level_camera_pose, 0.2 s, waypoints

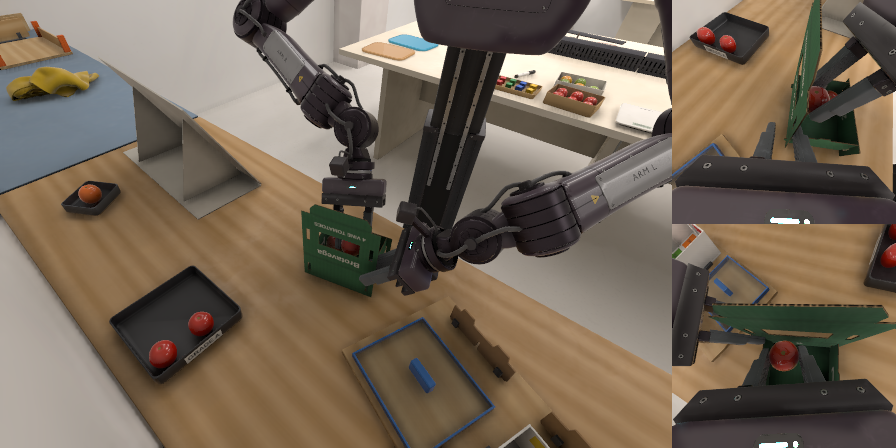R 40 473 444, -1 84 -54, -96 14 24, 40. L 71 487 387, -66 71 24, 34 0 94, 24. Base. Camera 1373, 1 69 72, 100 -2 0
R510618361499584446404514524040 L518622347434571524534500594024 B500500500

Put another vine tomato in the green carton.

R511623361499584446404514524039 L519622348435571528540500592024
